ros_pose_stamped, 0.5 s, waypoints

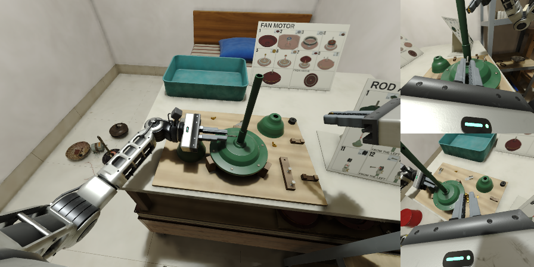R 429 -244 256, 63 50 -59, 63 -78 1, 10. L 451 -10 130, 3 -100 0, -94 -3 -34, 9. Base. Head 8 49. Camera 118 11 512, 65 10 -75, 15 -99 0
right_pose: {position: {x: 0.4287, y: -0.2441, z: 0.2562}, orientation: {x: -0.840, y: -0.299, z: -0.428, w: 0.146}}
right_gripper: {position: 0.0102}
left_pose: {position: {x: 0.4511, y: -0.0098, z: 0.1304}, orientation: {x: 0.414, y: -0.573, z: 0.586, w: 0.396}}
left_gripper: {position: 0.0091}
base: {forward: 0.0000, left: 0.0000, turn_left: 0.000}
head: {pan: 0.146, tilt: 0.851}

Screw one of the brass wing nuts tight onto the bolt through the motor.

right_pose: {position: {x: 0.4210, y: -0.1397, z: 0.2335}, orientation: {x: -0.652, y: -0.387, z: -0.604, w: 0.245}}
right_gripper: {position: 0.0000}
left_pose: {position: {x: 0.4511, y: -0.0095, z: 0.1308}, orientation: {x: 0.414, y: -0.572, z: 0.587, w: 0.396}}
left_gripper: {position: 0.0001}
head: {pan: 0.144, tilt: 0.850}
